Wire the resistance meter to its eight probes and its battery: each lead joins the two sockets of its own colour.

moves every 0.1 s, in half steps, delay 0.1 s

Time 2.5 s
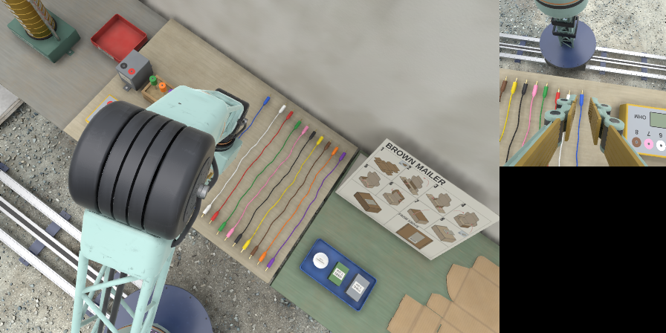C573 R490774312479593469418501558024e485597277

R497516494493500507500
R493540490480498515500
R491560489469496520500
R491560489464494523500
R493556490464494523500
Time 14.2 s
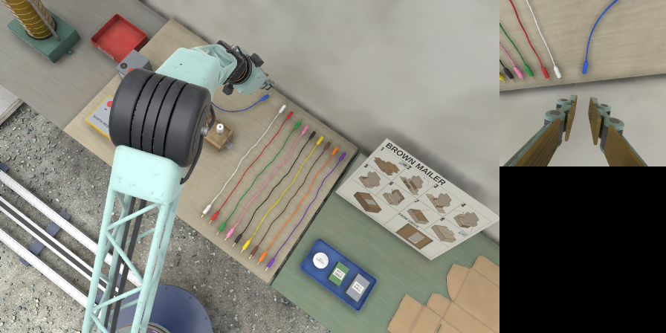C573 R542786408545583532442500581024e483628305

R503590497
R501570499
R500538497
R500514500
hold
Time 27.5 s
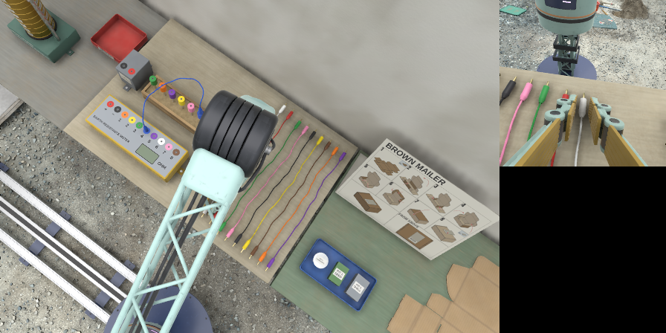C573 R496815302459570442418500557024e510648307

R501500501
R501500501501500499476
hold
hold
hold
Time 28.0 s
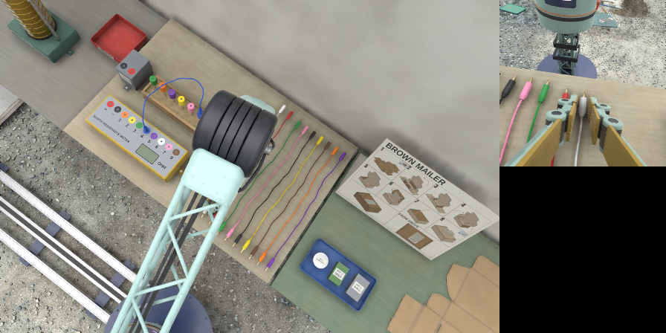C573 R497815302460571442418500557015e510648307

hold
hold
hold
hold
R500472503
R504442507
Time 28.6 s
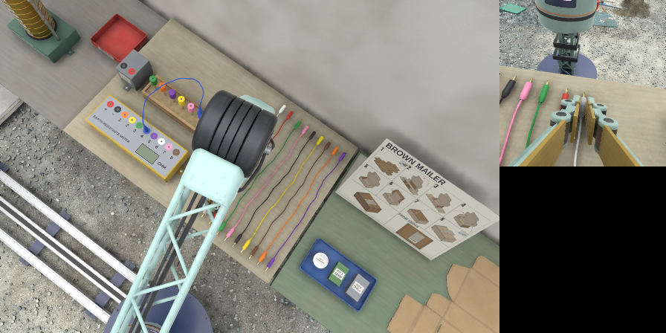C573 R497815302460571442418500557011e510647307

R509414514507502493500
R510402518514506486500
R512396525518508478500
R516402532521508476500
R518406536522508474500
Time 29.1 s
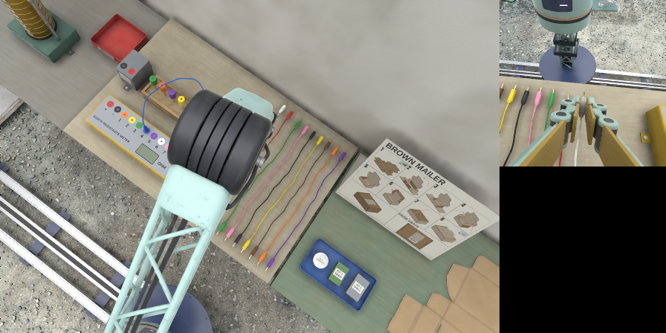C573 R499792307467582453421503561011e504624295

R518410539523508473500
R516412541526508470500
R516414544529510467500
R518414545532510461500
R519412549535512458500
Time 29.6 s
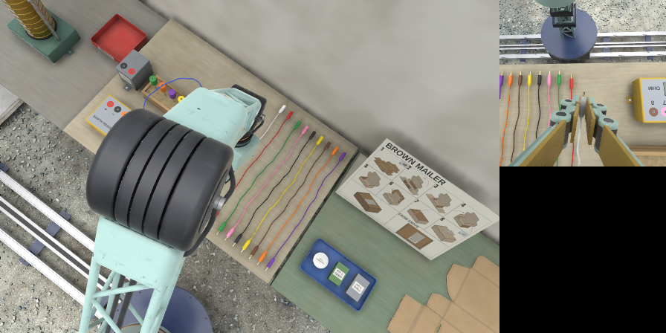C573 R504769317488596476428508569011e489596274

R518422553535512458500
R518436553533510463500
R518448553530510465500
R517458552528510468500
R514468549526508470500
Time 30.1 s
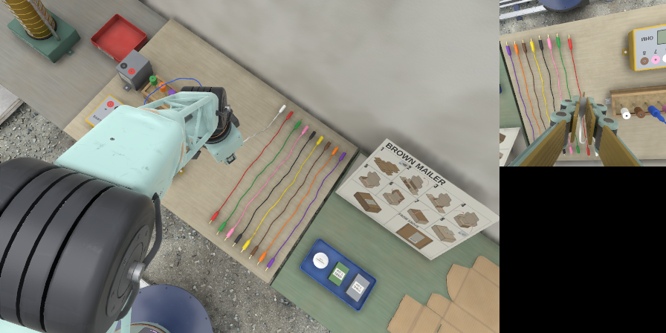C573 R509751330519598503439509579011e472579256

R515478548523506473500
R515482545521506476500
R515488548521506476500
R517494552521506476500
R515496556521506476500
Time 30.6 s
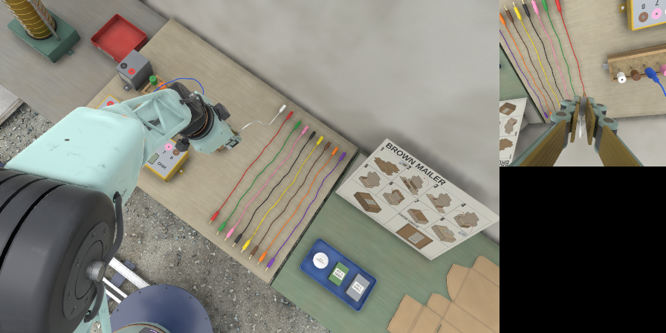C573 R513746342540590519446506584011e465577255

R511500561521506476500
R494512567521506476500
R476524571522506474500
R457544565519506477500
R436570547514504483500
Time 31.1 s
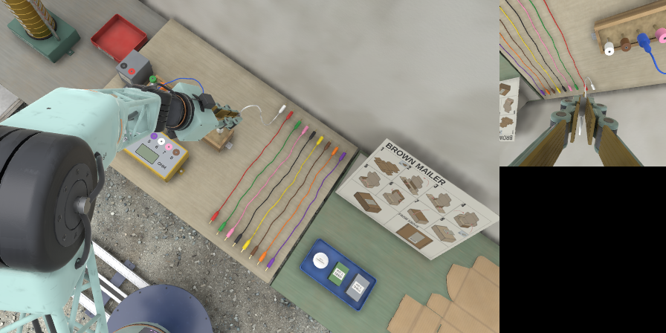C573 R511749359558576530452502588011e458584267

R431592525510502490500
R448606511
R472602503501498499500
R489586500
R494558497500498503500
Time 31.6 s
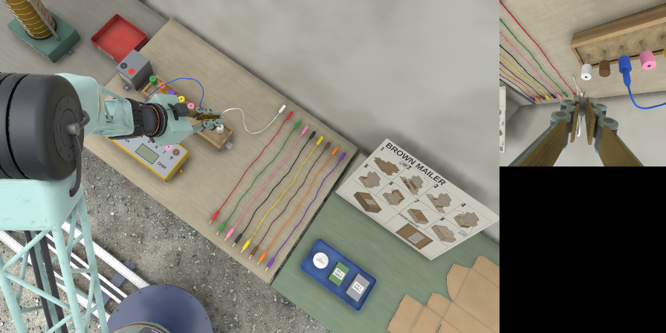C573 R499772364564570533454501589011e446602289

R500528497
hold
hold
hold
hold
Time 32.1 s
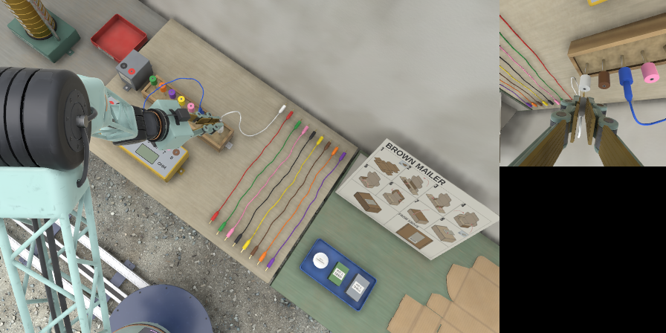C573 R499777363563570533453500589011e446607294

R499506501
R499512501
R499518501
R500522500
R500524500
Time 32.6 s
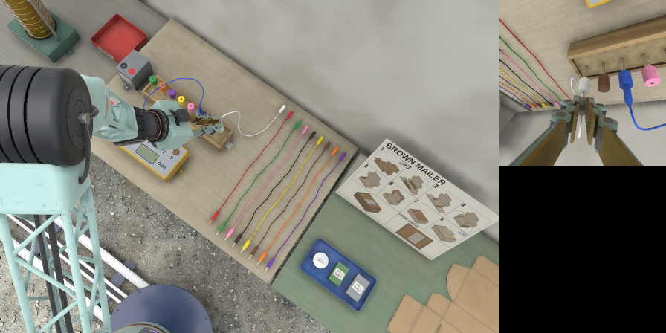C573 R499780364563570533454500589011e446609295

R500524500
R500524500
R500526500
R500520500
R500516500
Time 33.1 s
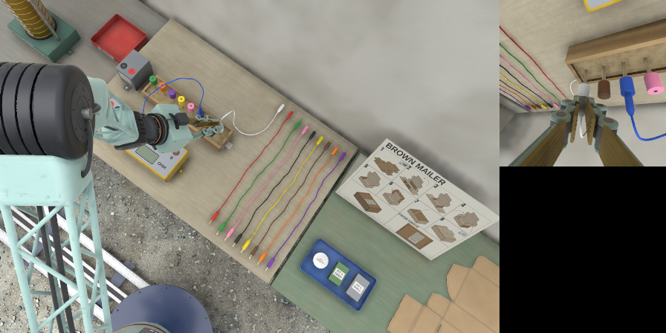C573 R499784363564568534454500589011e445613299

R500506500
R500498500
R500496500
hold
hold
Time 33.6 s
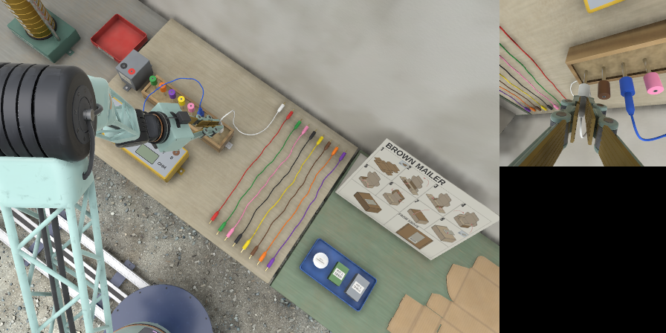C573 R499783364563571533454500589011e446612298

hold
R499498501500500500510
R499500501500500500507
hold
R499500499
